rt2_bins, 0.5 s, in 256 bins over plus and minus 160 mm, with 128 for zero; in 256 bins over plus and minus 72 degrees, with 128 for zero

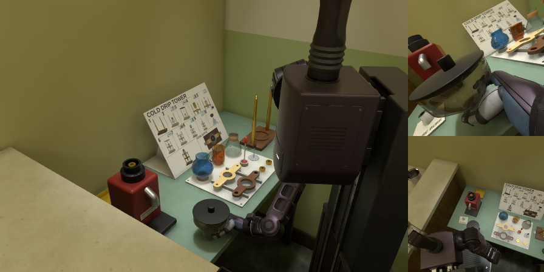R 274 -156 33, 88 31 -36, 32 -95 -3, 53, tips 13 6 105, 20 71 105, 5 72 105, -9 36 47, -18 35 42. Base. Camera 241 658 860, 6 -86 -50, -100 -7 0

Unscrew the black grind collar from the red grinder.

0 104 119 132 128 128 128 9 127 118 128 128 137 128 128 138 128 128 127 132 128 127 132 128 128 128
